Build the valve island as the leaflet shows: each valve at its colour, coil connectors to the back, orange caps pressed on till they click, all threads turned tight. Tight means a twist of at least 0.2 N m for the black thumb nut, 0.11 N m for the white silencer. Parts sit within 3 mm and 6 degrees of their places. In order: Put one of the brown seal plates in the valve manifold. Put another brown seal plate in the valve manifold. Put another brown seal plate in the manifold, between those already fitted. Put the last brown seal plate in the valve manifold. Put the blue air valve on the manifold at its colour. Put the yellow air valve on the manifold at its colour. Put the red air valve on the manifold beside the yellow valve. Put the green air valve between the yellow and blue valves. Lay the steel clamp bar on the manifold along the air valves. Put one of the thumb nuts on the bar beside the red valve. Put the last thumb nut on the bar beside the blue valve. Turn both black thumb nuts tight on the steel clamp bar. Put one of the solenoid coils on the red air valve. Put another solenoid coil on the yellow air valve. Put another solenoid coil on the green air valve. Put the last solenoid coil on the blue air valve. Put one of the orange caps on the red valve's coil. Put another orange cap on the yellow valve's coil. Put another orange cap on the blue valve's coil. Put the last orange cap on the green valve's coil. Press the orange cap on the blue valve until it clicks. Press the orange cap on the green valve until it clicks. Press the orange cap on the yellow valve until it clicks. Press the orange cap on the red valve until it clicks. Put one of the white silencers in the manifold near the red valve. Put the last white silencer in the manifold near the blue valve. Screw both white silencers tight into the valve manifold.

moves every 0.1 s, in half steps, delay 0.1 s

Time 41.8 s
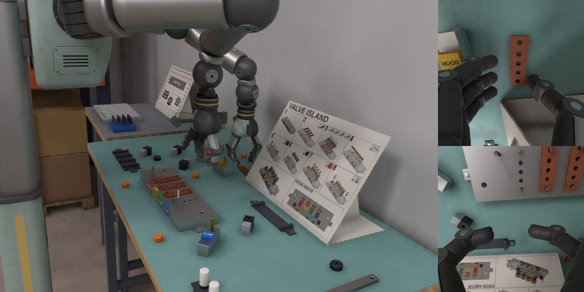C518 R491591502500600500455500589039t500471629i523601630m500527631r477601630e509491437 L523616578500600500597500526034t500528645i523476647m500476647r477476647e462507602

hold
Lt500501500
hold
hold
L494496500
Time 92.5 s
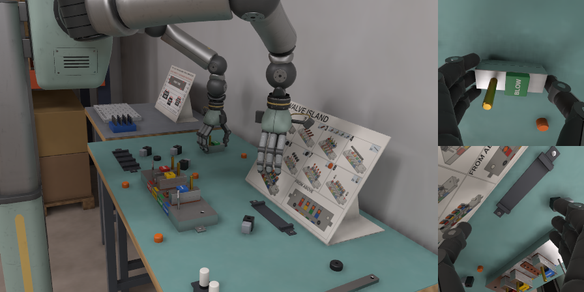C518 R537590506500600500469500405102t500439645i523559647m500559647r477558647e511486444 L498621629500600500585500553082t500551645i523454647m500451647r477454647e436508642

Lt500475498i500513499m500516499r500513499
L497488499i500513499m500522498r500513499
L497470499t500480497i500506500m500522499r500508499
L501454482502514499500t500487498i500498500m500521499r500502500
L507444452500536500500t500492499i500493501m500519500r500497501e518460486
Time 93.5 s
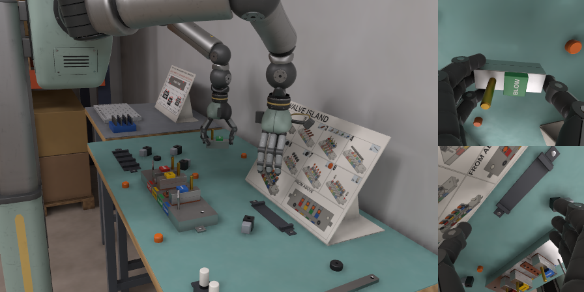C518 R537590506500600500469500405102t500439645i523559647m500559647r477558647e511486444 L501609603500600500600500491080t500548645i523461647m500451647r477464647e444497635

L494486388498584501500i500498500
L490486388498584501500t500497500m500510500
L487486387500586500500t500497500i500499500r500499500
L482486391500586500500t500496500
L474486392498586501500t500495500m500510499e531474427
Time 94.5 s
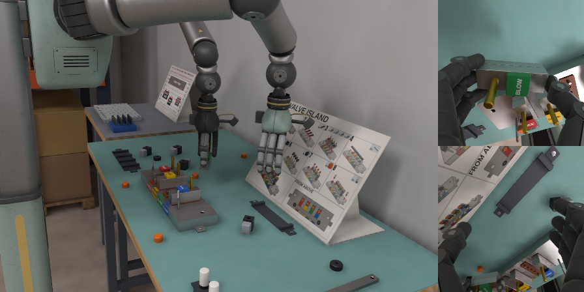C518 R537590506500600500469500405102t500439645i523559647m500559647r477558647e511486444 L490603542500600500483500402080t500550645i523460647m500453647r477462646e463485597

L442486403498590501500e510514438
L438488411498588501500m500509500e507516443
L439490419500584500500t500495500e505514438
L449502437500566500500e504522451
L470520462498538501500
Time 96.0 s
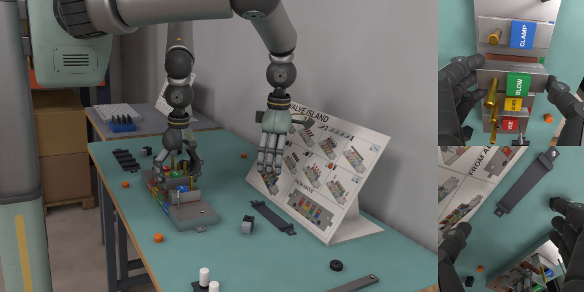C518 R537590506500600500469500405102t500439645i523559647m500559647r477558647e511486444 L472607514500600500411500455080t500551645i523460647m500453647r477462646e466494576

L496514500e501534504
L498512501e501526502
L496514501e500524500
L496508501500500500500e500518500
L498504501
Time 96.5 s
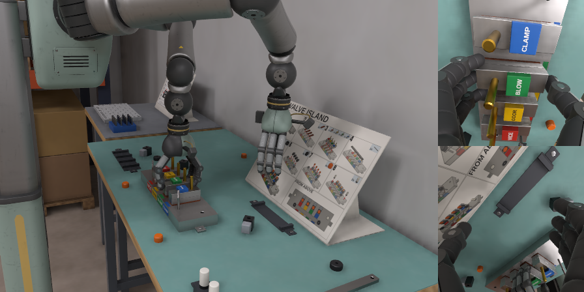C518 R537590506500600500469500405102t500439645i523559647m500559647r477558647e511485444 L472612514500600500411500455080t500550645i523460647m500453647r477462646e466502577

hold
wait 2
Ri500501500r500501500
Rt500497501i500507499m500502500r500508499
Rt500493501i500520496m500507500r500517497
R496498501t500489500i500534489m500512500r500531490
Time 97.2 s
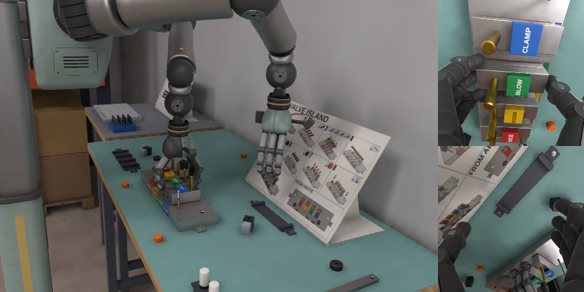C518 R537590506500600500469500405105t500438645i523563646m500560647r477563647e511485444 L473612514500600500411500455080t500551645i523460647m500453647r477462646e466503577

Rt500489500i500533486m500512500r500531488
Rt500494500r500523488
Rt500495500i500509493
Ri500505495r500505495
Ri500504497r500507494
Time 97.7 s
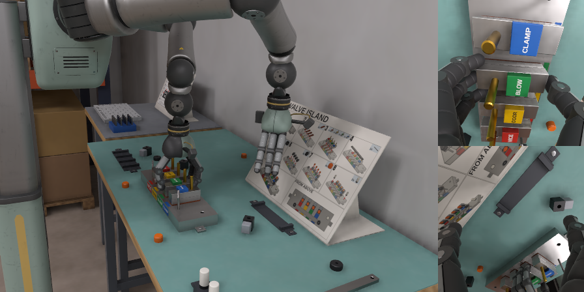C518 R537590506500600500469500405126t500425645i523599632m500574647r477597634e511485444 L473612514500600500411500455080t500551645i523460647m500453647r477462646e466503577

R497498497500502500500t500501500m500498500r500506495 L496500501t500497500m500507500
R496504480500514500500t500506500m500495500 Lt500499500m500502500
R498510458500528500500t500509500m500492500 Lt500501500m500499500
R498518430500548500500t500510499m500491499 Li500499500r500499500
R499524406500564500500t500509499m500490499 Lt500501500i500498500m500499500r500498500
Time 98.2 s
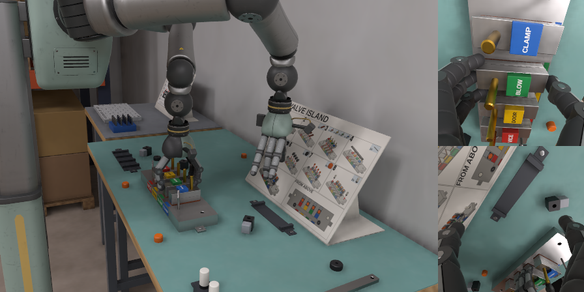C518 R537592500500600500455500411117t500432646i523603629m500567647r477602629e510487440 L472613514500600500411500455082t500552645i523460647m500452647r477462646e466503577

R497528391500574500500t500508499m500490499 L498498501t500501500m500499500
R498530387500578500500t500507500m500490500 Lt500503500i500495500m500497500r500496500
R497532385500580500500t500506500m500490500e454520428 L496496501t500506500i500491500m500494500r500491500
R500530386500580500500t500507499m500489500 L496494501t500508500i500486500m500491500r500485500
R498530387500578500500t500507500m500488496 L496482501t500509500i500486500m500489500r500484500
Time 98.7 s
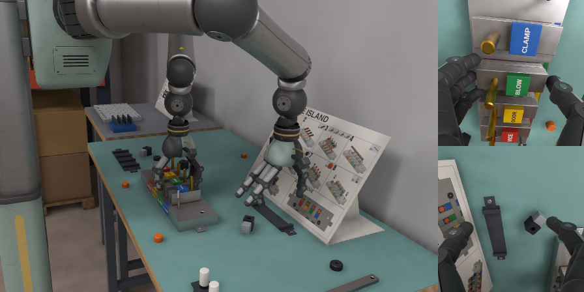C518 R538600469500600501407500464091t500442645i523603629m500551646r477602629e498494418 L472612514500600500411500455091t500555645i523453647m500447647r477455647e466502577

R497532385498578501500t500508499m500488491 L496466506500498500500t500506500m500493500
R497530385498580501500t500508500m500489488 L493454525500488500500t500502500m500498500
R500530386499578498500t500509497m500490488 L483456548500474500500
R500530386499578498500t500509494m500491492 L472466576500458500500m500502500r500499500
R498528387500578500500t500509491m500491496 L466476598500446500500
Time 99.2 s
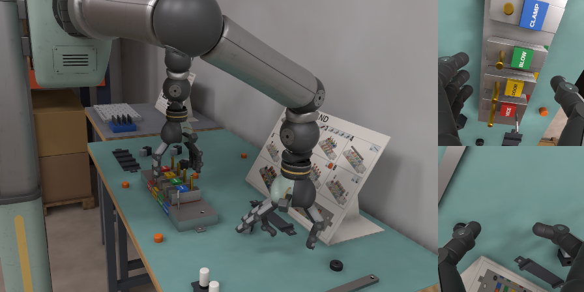C518 R538610437500600500408500538060t500454644i523603629m500531632r477602629e485499404 L470603521500600500418500443103t500561645i523442647m500440647r477442647e466497584

R496526394500574500500t500509488m500497499 L463482605500442500500
R498526399497570499500t500510489m500496500 L462484610500440500500
R498520421497554499500t500510493 L463484605501440502500
R498512447500536500500t500508497 L463484605501440502500
R499504475499518498500t500501502 L463484605500442500500
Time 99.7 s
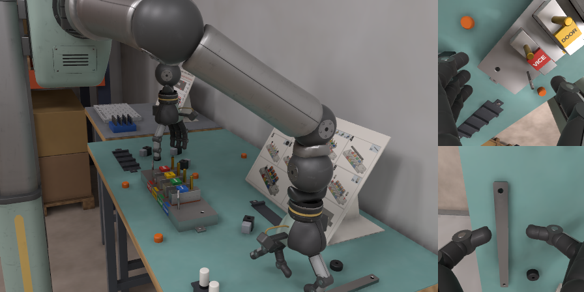C518 R539617411500600500447500585037t500470629i523603629m500524630r477602629e478501399 L461598550500600500461500408103t500561645i523441647m500441647r477441647e458495614

R497498493499506498500t500498503i500499501m500493497r500499501 L461482608500442500500
R496496501t500503500i500500499m500500501r500500499 L461482608501440502500
Rm500502501 L463484605501440502500
Rm500503501 L463484605503440501500
Ri500502498r500502498 L463482607502440499500
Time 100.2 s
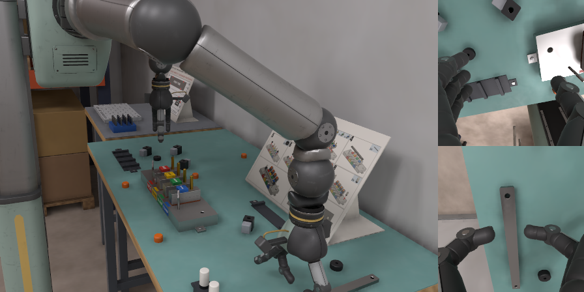C518 R539618409500600500452500588033t500473630i523599632m500523631r477599632e478501399 L451594580500600499518499402103t500561645i523441647m500441647r477441647e437493642

Ri500502498r500502498 L466484598500446500500
L467486591500450500500
L474490571501462502500e422490531
Ri500502498r500502498 L482492546501474502500
Ri500505496 L492494523502486499500
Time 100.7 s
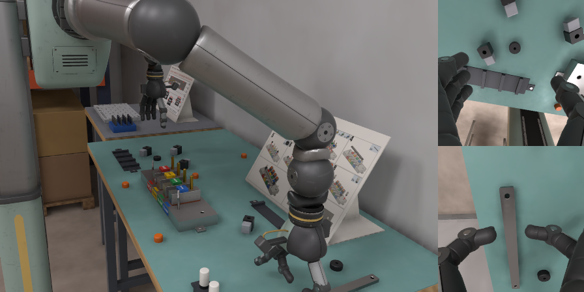C518 R538618409500600500452500588032t500474629i523598634m500524630r477597634e478502399 L443590603500600499559499419103t500561645i523441647m500441647r477441647e408490659

hold
Ri500506494
Ri500503497
R499498503i500503497 L497500503
R515500511
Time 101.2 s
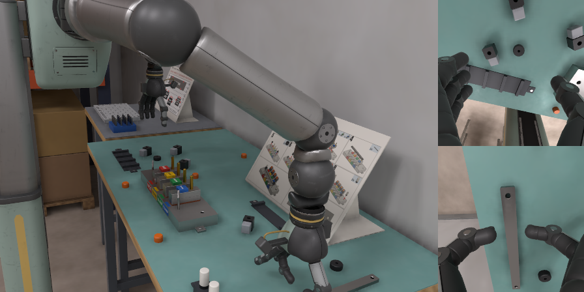C518 R539618409500600500452500588032t500474629i523600632m500524630r477596635e478502399 L443590605500600500562500422103t500561645i523441647m500441647r477441647e405490660

R537502522
R558504533500502500500
R569510539
R564524537e568516568
R547536526
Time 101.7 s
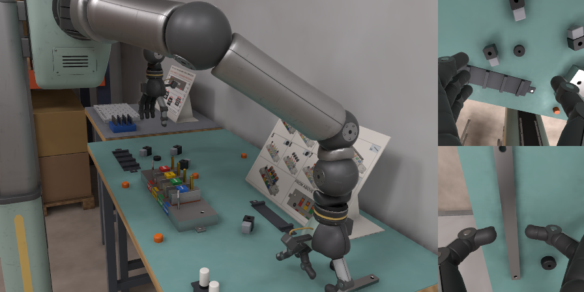C518 R553621416500600501453499588032t500474629i523600631m500524630r477596635e489504408 L443590605500600500562500422103t500561645i523441647m500441647r477441647e405490660

R525538514499502498500
R503534503
R497518499
hold
Rr500505496
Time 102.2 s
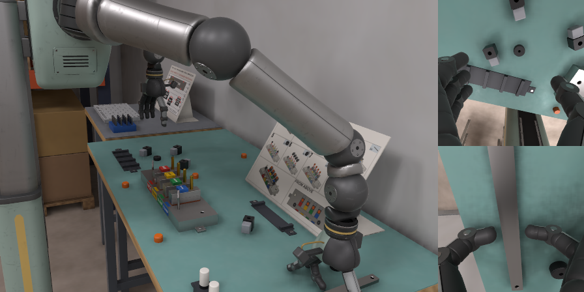C518 R558629419500600501454499589032t500474629i523600631m500524630r477597634e497510418 L443590605500600500562500422103t500561645i523441647m500441647r477441647e405490660

L498500501
Rt500502500i500502498m500498500r500506494
Rt500505500m500495500r500503497
hold
Rt500504500m500495500
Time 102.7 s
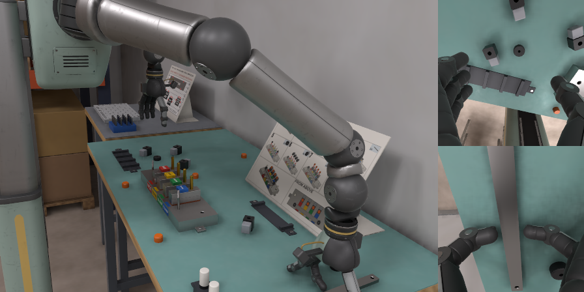C518 R558629419500600500453500589027t500477629i523600631m500521630r477600632e497510418 L443590605500600500562500422103t500561645i523441647m500441647r477441647e405490660

Rt500503500m500495500
R496498501t500503500m500495500
Rt500503499m500495500
Rt500504499m500501500
Rt500501499m500496498
Rt500507496i500500499m500487493r500500499
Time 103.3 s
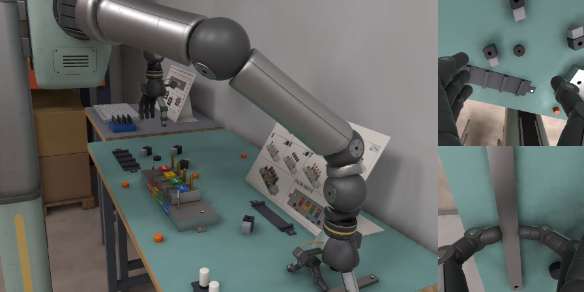C518 R557629419500600500454500589017t500481629i523600632m500516631r477600632e497510418 L443590605500600500562500422103t500561645i523441647m500441647r477441647e405490660

Rt500512492i500497502m500478486r500497502
Rt500514491i500494504m500477485r500495504
Rt500515491i500494505m500477485r500494505
Ri500494505r500494505
R499498496i500494504r500494504
R499488496i500494504m500477484r500494504
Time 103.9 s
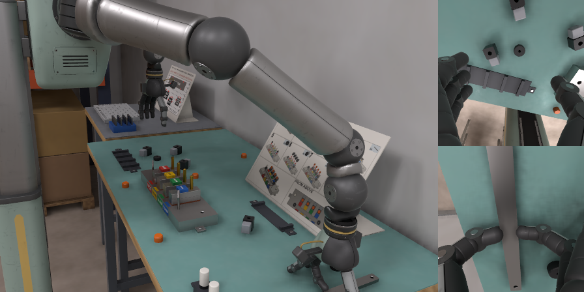C518 R557629419500600501453499588014t500482629i523595635m500513630r477595636e497510418 L443590605500600500562500422103t500561645i523441647m500441647r477441647e405490660

R499474498
R500460500i500493504r500493504
R497444503i500494504r500494504
R496418506i500494504r500494503
R494398511500498500500
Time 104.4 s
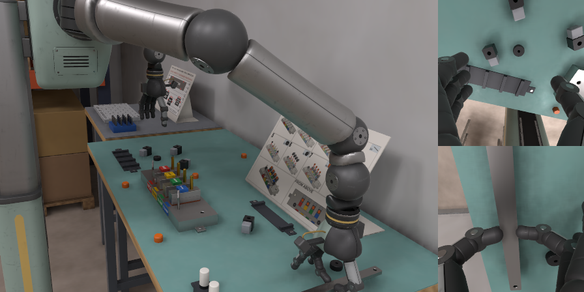C518 R558621419500600500454500589014t500482629i523587641m500513631r477587641e495506414 L443590605500600500562500422103t500561645i523441647m500441647r477441647e405490660

R492388518501496502500i500498501
R492384529501494502500i500501499r500496502
R489392548500490500500
R486406566500484500500i500499500r500496502e497470499 Le502500499
R480436590498480501500
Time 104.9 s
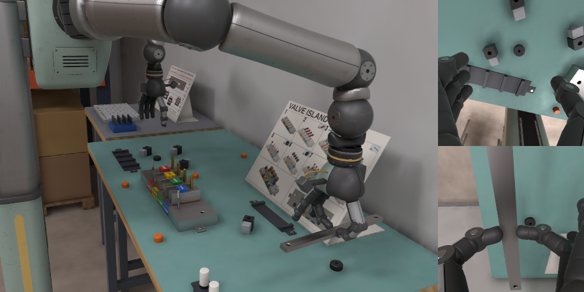C518 R556593425501600500449500586014t500482629i523584642m500513631r477580644e488497407 L443590605500600500562500422103t500561645i523441647m500441647r477441647e405490660

R477470608499476503500i500497502
R470494618501472502500i500496502r500499500
R463502616500472500500
R453506609500472500500i500499500
R445506606502470499500i500499500e525492531
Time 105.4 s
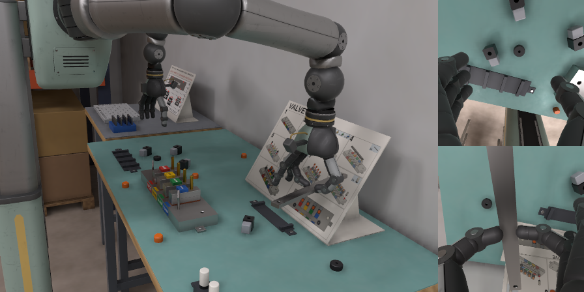C518 R549585453500600499430501572014t500482629i523580645m500513631r477578645e492493411 L443590605500600500562500422103t500561645i523441647m500441647r477441647e405490660

R440506604502468499500e529490536
R438504603501468502500e533494539
R432506600501470502500e534496547
R430508599500468500500e535498551
R426504596500466500500e537496561
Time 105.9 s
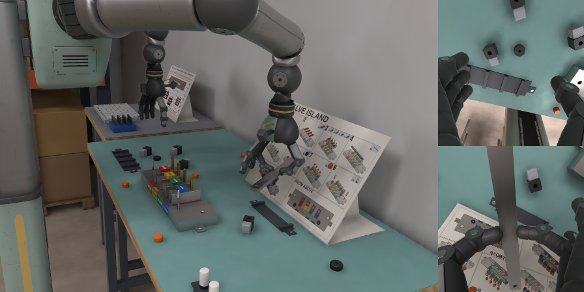C518 R533589482500600500413500549014t500482629i523579645m500513631r477578645e500492421 L443590605500600500562500422103t500561645i523441647m500441647r477441647e405490660

R421508592501466502500e537498561
R418510585502464499500e534502568
R412510582502462499500e533500573
R408510576500462500500
R403510571501460502500
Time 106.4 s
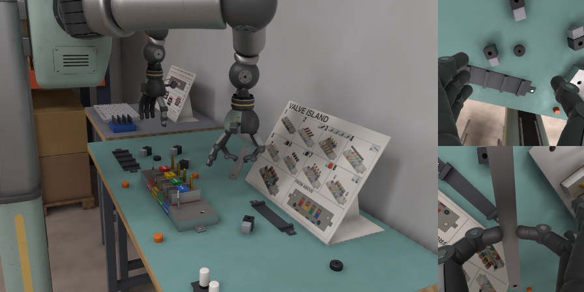C518 R511592506501600500401501517014t500482629i523579645m500513631r477578645e510491438 L443590605500600500562500422103t500561645i523441647m500441647r477441647e405490660

R396510559501460502500
R388512543500460500500
R385510518500460500500e513514575
R383510497500462500500e509508570
R388510484502468499500e504496574
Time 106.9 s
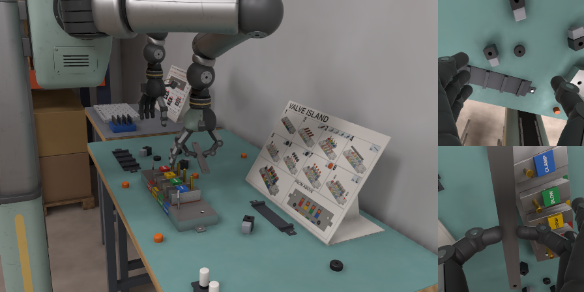C518 R483595520500600500402500478014t500482629i523579645m500513631r477578645e516495461 L443590605500600500562500422103t500561645i523441647m500441647r477441647e405490660

R399514480501472502500e501502577
R433524484501482502500e498522555 Le501502502
R467530492500490500500
R487522494
hold
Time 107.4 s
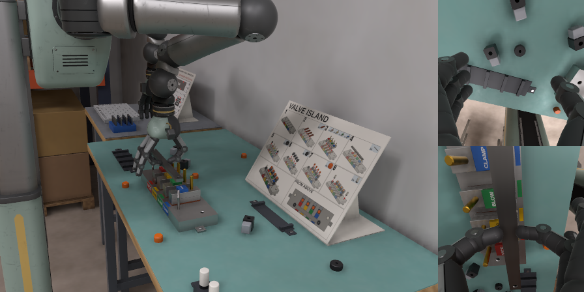C518 R461601516501600500409501458014t500482629i523579645m500513631r477578645e516499479 L442590605500600500562500422103t500561645i523441647m500441647r477441647e405490660

hold
R497496497
R497498499
R497510499
R497520499501498502500
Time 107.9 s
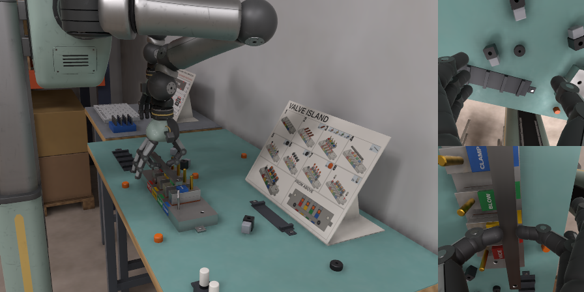C518 R461602516500600500410500457014t500482629i523579645m500513631r477578645e516500479 L443590605500600500562500422103t500561645i523441647m500441647r477441647e405490660

R499520498
R501514497
R497514499502500499500
R497512497
R496508500
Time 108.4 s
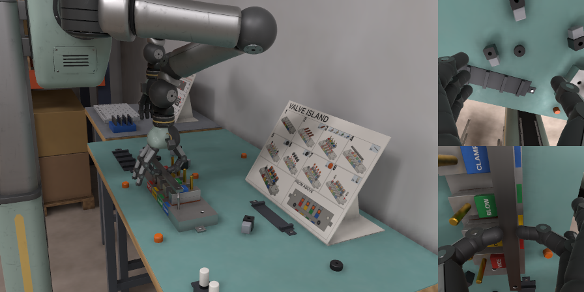C518 R461608516499600501410500457014t500482629i523579645m500513631r477578645e516505477 L443590605500600500562500422103t500561645i523441647m500441647r477441647e405490660

hold
hold
hold
R497510499
R497522499
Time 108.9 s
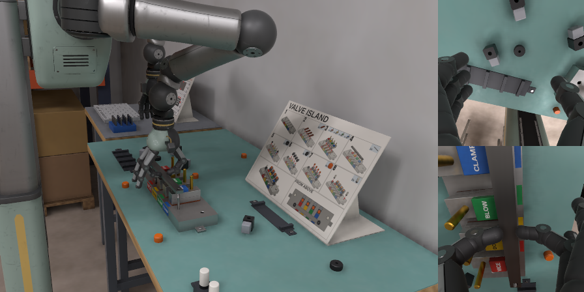C518 R461609516500600501410500456014t500482629i523579645m500513631r477578645e515506477 L443590605500600500562500422103t500561645i523441647m500441647r477441647e405490660

R497516499
R497506499
Ri500499500m500476483
hold
Rt500511494m500481488 L499498498500498500500t500498500m500501500r500501500
Rt500504498i500501500m500493496 L499500498500484500500t500495500i500504500m500504500r500505500
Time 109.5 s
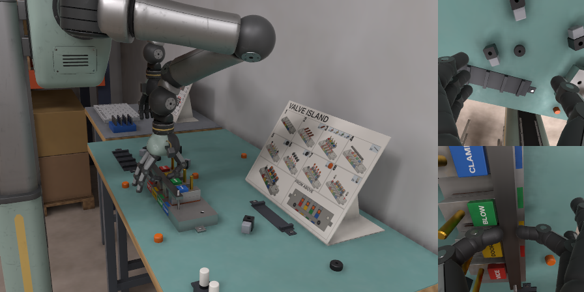C518 R461612516500600501410500456014t500482629i523577645m500513631r477578645e515509477 L443590605500600500562500422102t500561645i523441647m500441647r477441647e405490660

Rt500499500m500500501 L499504496500468500500t500491500i500507500m500508500r500508500
Rm500501500 L499508492500448500500t500489500i500510500m500510500r500511500
Rt500499500m500501500 L500510489500430500500t500491500i500511500m500511500r500511500
Rt500499500m500501500 L500512489500418500500t500494500i500511500m500511500r500511500e515510494
R497500499t500496500m500503500 L500512489500412500500t500495500i500511500m500511500r500511500e515506494
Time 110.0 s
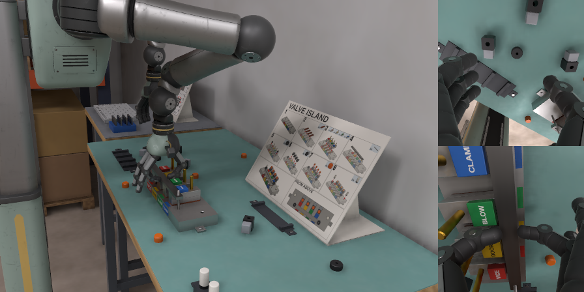C518 R461612516500600501410500457017t500480629i523579645m500515631r477578645e515509476 L443592604500600500591500457079t500550645i523453647m500453647r477454647e406492660

R497498499t500492501i500508496m500508500r500508496 L499512487500408500500t500494500i500511500m500512500r500512500e515512494
Rt500490500i500514492m500510499r500516491 L499516487500408500500t500492500i500511500m500512500r500512500e515518494
Rt500495500i500514492m500507499r500517490 L499530487502408499500t500491500i500506500m500505500r500505500e519526494
Rt500499500i500513491m500503500r500515490 L500548489502412499500t500491500i500505500m500505500r500505500e520536492
Rt500502500i500511492r500510493 L501570491500434500500t500490500i500504500m500504500e517546493
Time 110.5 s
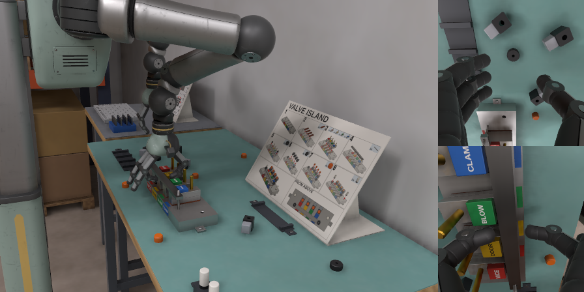C518 R460612516500600501410500457034t500472628i523592637m500524630r477593636e515509477 L443599601500600500591500542056t500541645i523467647m500467647r477468647e410496659

R499496498i500508493r500506495 L500580494500458500500t500498499i500502499m500502499r500502499
R500480500r500503497 L499566496500478500500t500490498i500508499m500507499r500507499
R502462499r500502498 L497546497499492498500t500498500i500502500m500501500r500501500
R514440497i500502499 L497524497t500498500
R533426496e505424464 Lt500498500i500498500
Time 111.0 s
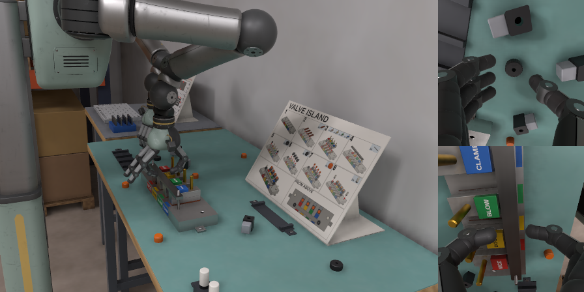C518 R461607516499600501410500457032t500474628i523602630m500524631r477602630e516506477 L443616600500600500575500566042t500533644i523473647m500472646r477473646e413508657

R564432494 Lt500498500r500498500
R589448490 Lr500499500
R597464474 L499498498
R595470458
R579472434
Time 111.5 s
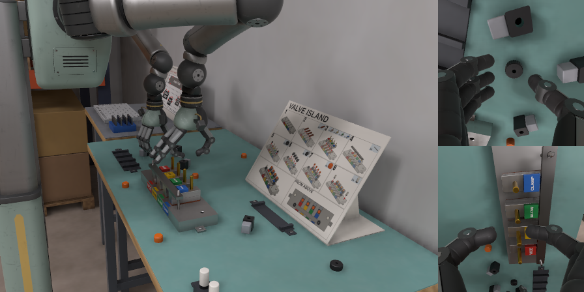C518 R483592512499600501410500457032t500474629i523603629m500524631r477602629e514489456 L443616600500600500575500566042t500531645i523471647m500471647r477471646e413509657

R562474417499500498500e458484383
R545478409
R531486416
R520506438497500499500
R511522468
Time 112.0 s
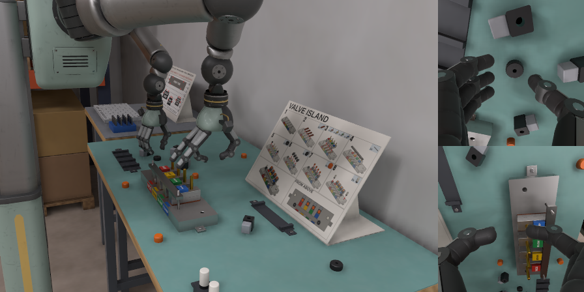C518 R497587491500600501410500457032t500474629i523603629m500524631r477602629e502487424 L443616600500600500575500566042t500531645i523471647m500471647r477471646e413509657

R504518490
hold
hold
hold
hold
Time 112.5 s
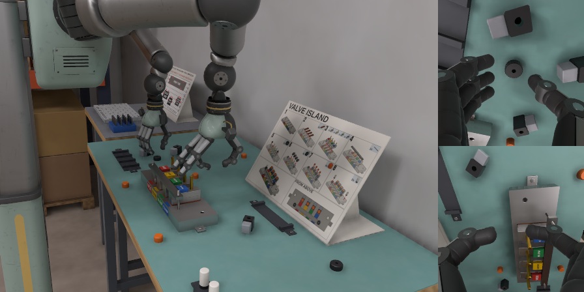C518 R498590488500600500410500456032t500474629i523603629m500524631r477602629e500490421 L443616600500600500575500566042t500531645i523471647m500471647r477471646e413509657

hold
hold
hold
hold
hold
L504514500
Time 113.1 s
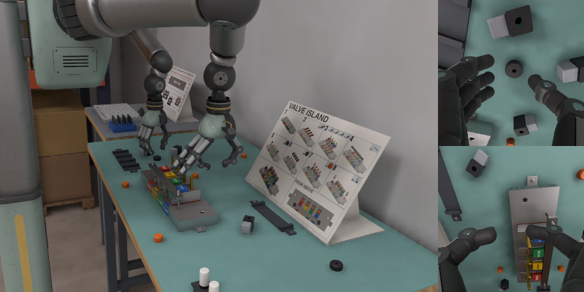C518 R498590488500600500410500456032t500474629i523603629m500524631r477602629e500490421 L443616600500600500575500566042t500531645i523471647m500471647r477471646e413509657

L512532502
L507536501
R500498500 L503532501
L498518501
hold
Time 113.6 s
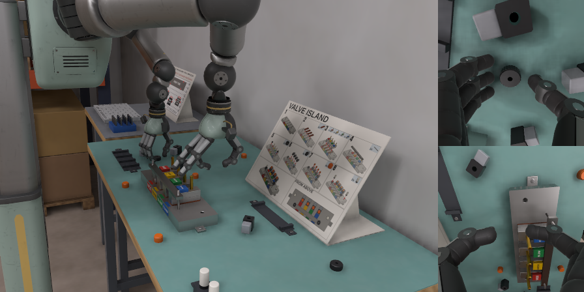C518 R499590488500600500410500456032t500474629i523603629m500524631r477602629e500490421 L445624601500600500575500566042t500531645i523471647m500471647r477471646e414513656

hold
hold
hold
Lt500497500i500503500m500504500r500503500
Lt500494500i500507500m500507500r500507500
Lt500491500i500510500m500510500r500510500
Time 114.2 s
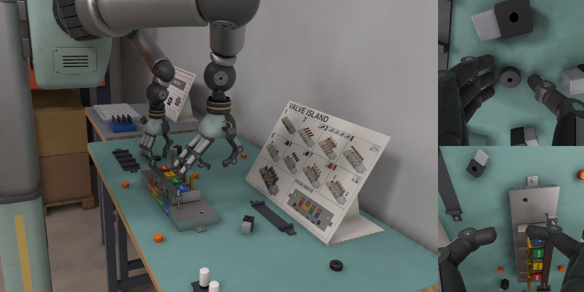C518 R499590488500600500410500456032t500474629i523603629m500524631r477602629e500490421 L445624600500600500575500566039t500530645i523472647m500473647r477473646e414513656

Lt500489500i500511500m500511500r500511500
Lt500489500i500511500m500511500r500511500
Lt500498500i500505500m500501500r500505500
Lm500503499
Lt500495498i500500499m500506498r500500499
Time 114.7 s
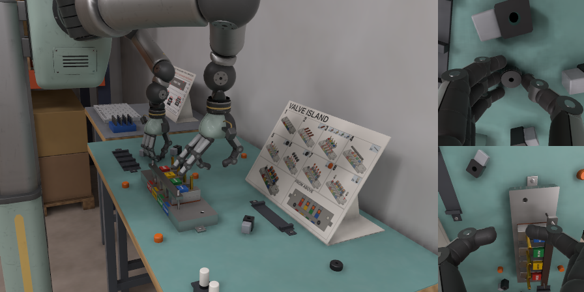C518 R498590488500600500410500456032t500474629i523603629m500524631r477602629e500490421 L445624600500600500575500566024t500522645i523486647m500480648r477486647e414513656

Lt500491497i500502499m500508498r500502499
Lt500488496i500504498m500509497r500504498
L497490499500498500500r500503499
L499472496500496500500m500511497
L501456476500478500500t500492497m500512496r500501500e523476493
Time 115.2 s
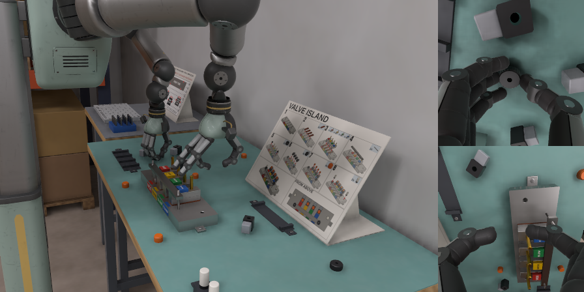C518 R498590488500600500410500456032t500474629i523603629m500524631r477602629e500490421 L445622600500600500574500567022t500519644i523489645m500479648r477489645e414513656

L503450443502450499500m500513496
L503452417503430501500
L504456408501420502500
L504458408500418500500
L505460410500418500500e587482433
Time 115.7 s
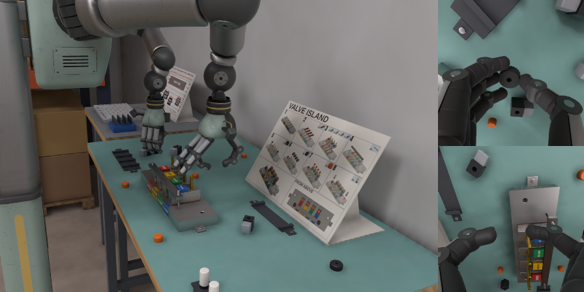C518 R499590488500600500410500456032t500474629i523603629m500524631r477602629e500490421 L446610582500600500528500596022t500519644i523489645m500479648r477489645e428511649

L504460412500420500500e589466421
L504460412500418500500e584452415
L502460409500416500500e576456409
L504460408500416500500e570442401
L505460410500418500500e556432398
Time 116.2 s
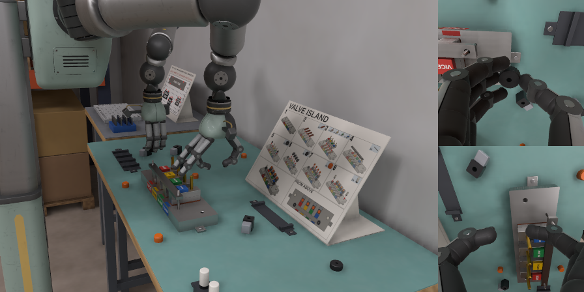C518 R499590488500600500410500456032t500474629i523603629m500524631r477602629e500490421 L448599557500600500453500588022t500519644i523489645m500479648r477489645e451502626

L503478426500432500500e539460420
R496498501 L499506455498456501500
L499518481497478499500
L499512496
hold
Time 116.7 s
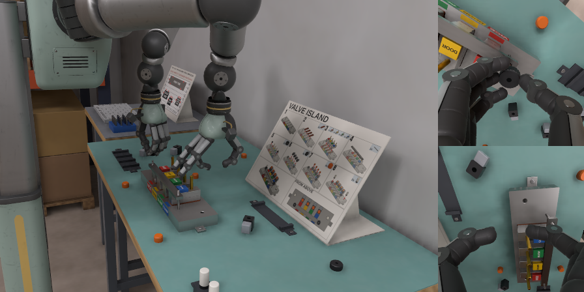C518 R499590488500600500410500456032t500474629i523603629m500524631r477602629e500490421 L449598542500600500420500560022t500519644i523489645m500479648r477489645e461495608

L496498501500500500500
Lt500493498m500514495
hold
L498502501500492500500
L499508503500480500500
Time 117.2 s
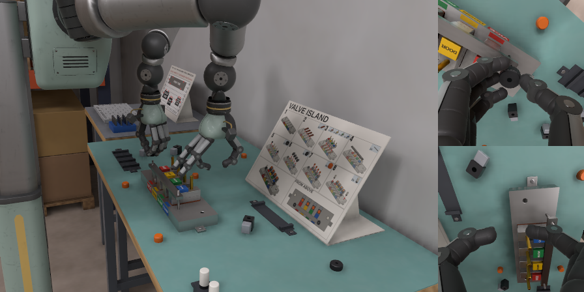C518 R498590488500600500410500456032t500474629i523603629m500524631r477602629e500490421 L449598542500600500419500559022t500519644i523489645m500479648r477489645e461496608

L499512503500472500500
L500514500500470500500
L500514500499476498500
L498514501
L496514501
